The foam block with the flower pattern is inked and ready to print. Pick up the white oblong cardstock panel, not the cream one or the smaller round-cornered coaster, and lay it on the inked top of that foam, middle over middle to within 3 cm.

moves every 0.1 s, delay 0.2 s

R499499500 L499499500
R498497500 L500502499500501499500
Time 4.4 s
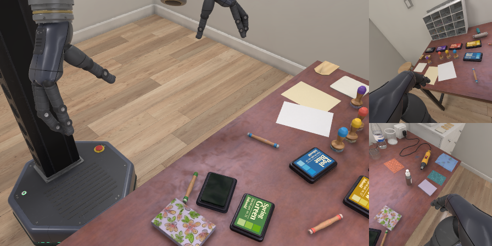C541 R458586364543590506448531421096t515488623i521606624m504606625r487607622l472604602e376541363 L523602458506598480401508509096t515512623i521394624m504394625r487393622l472396602e490599535

R497495499e500503499 L502506498501503497500
R495491497e498503498 L506513496502505494500
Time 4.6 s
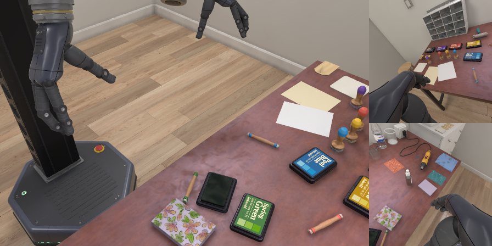C541 R458586364543590506447531421096t515488623i521606624m504606625r487607622l472604602e376541363 L523602458506598480401508510096t515512623i521394624m504394625r487393622l472396602e489599535

R494486495e497503498 L511520494503507490500
R494486495e498502499 L514525492503509488500
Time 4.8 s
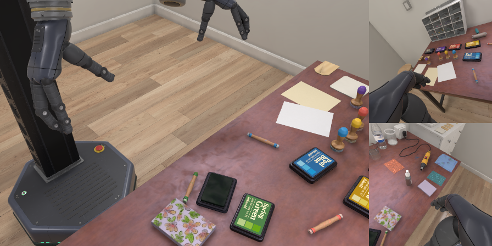C541 R457584363543590506448531421096t515488623i521606624m504606625r487607622l472604602e375542363 L525605457510598481402512513096t515512623i521394624m504394625r487393622l472396602e488601536

R495490497 L515527491504510487500
R496494498 L516529492504510486500
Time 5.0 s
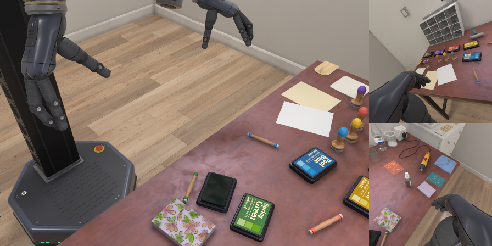C541 R456581362543590506448531421096t515488623i521606624m504606625r487607622l472604602e375542363 L528610455517597482404520520096t515512623i521394624m504394625r487393622l472396602e485605538

R498497500 L516529492503511486500e480515509
L516529491503511487500e482512508
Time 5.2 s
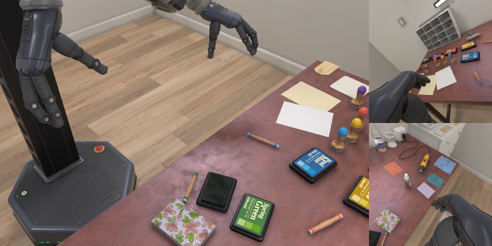C541 R455580362543590506447531421096t515488623i521606624m504606625r487607622l472604602e374542363 L533617453525595484409529528096t515512623i521394624m504394625r487393622l472396602e481609540

L517530491504511487500e484512505
L517530491504511486500e486512503
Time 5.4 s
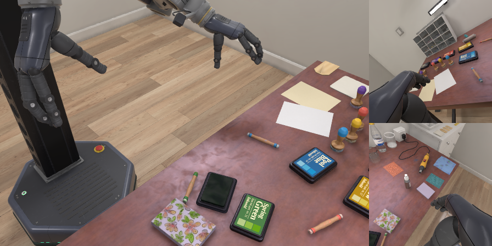C541 R455580362543590506447531421096t515488623i521606624m504606625r487607622l472604602e374542362 L536621452531594484413535535096t515512623i521394624m504394625r487393622l472396602e479610541

L516530492504510486500e487512501
L516529492503510486500
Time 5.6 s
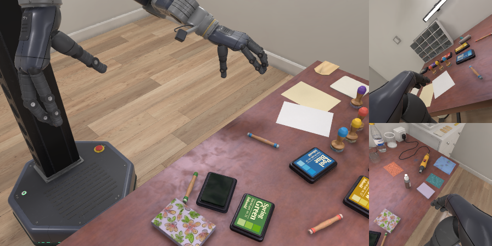C541 R455580362543590506447531421096t515488623i521606624m504606625r487607622l472604602e374542363 L541630449541590484422544545096t515512623i521394624m504394625r487393622l472396602e474614542

L516529492503511486500
L516529493504511487500
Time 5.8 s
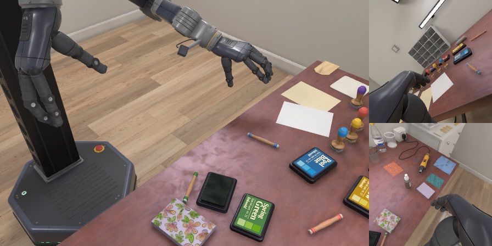C541 R455580362543590506447531421096t515488623i521606624m504606625r487607622l472604602e374542363 L545636447549586483431550552096t515512623i521394624m504394625r487393622l472396602e471616542

L515528493504510488500
L512522494503508490500
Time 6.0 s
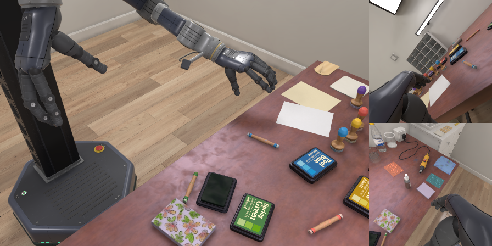C541 R455580362543590506447531421096t515488623i521606624m504606625r487607622l472604602e374542363 L549643445556581481441554559096t515512623i521394624m504394625r487393622l472396602e469619541

L508515496501505493500
L504507498500503496500
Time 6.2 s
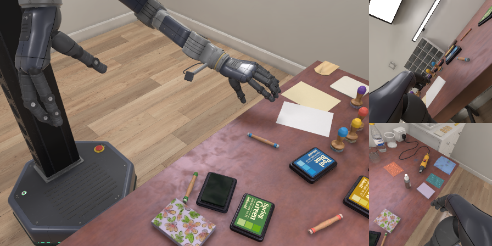C541 R455580362543590506447531421096t515488623i521606624m504606625r487607622l472604602e374542363 L552648444560577480449557564096t515512623i521394624m504394625r487393622l472396602e467622539

L500502500
hold
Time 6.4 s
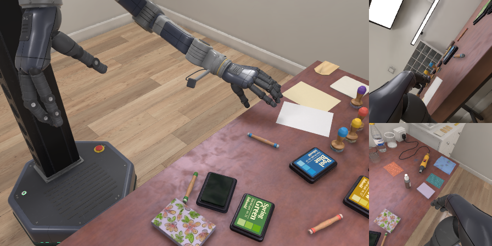C541 R455580362543590506447531421096t515488623i521606624m504606625r487607622l472604602e374542363 L553650443562575478453559566096t515512623i521394624m504394625r487393622l472396602e466624537

hold
hold
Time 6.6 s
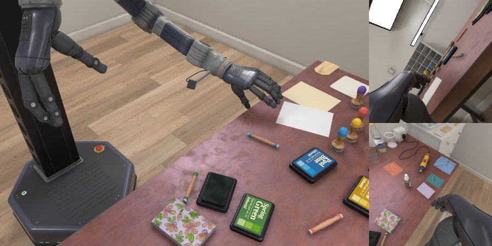C541 R455580362543590506447531421096t515488623i521606624m504606625r487607622l472604602e374542363 L553650443562575478453559566096t515512623i521394624m504394625r487393622l472396602e465624537

hold
hold
R498499500 L499498501
R497499500
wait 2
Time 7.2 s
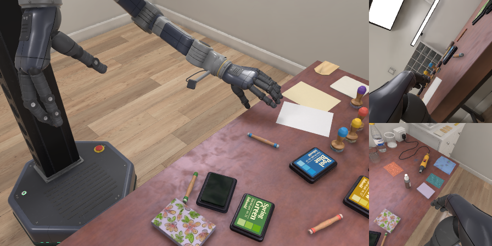C541 R455580362543590506447531421096t515488623i521606624m504606625r487607622l472604602e374542362 L553650443562575478453559566096t515512623i521394624m504394625r487393622l472396602e465624537

L499499500
Lt500501499i500498499
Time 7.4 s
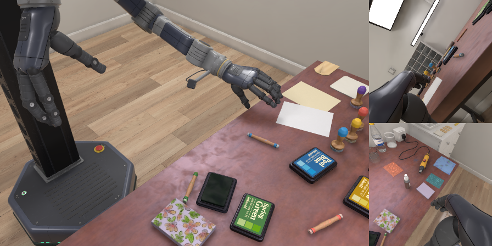C541 R455580362543590506447531421096t515488623i521606624m504606625r487607622l472604602e374542362 L553650443562575478453559566096t515512623i521394624m504394625r487393622l472396602e465624537

Lt500508497i500491496m500495498r500498499
Lt499515492i500484491m500490494r500492495l499495497
Lt501520487i500479485m500482487r500483489l499489492
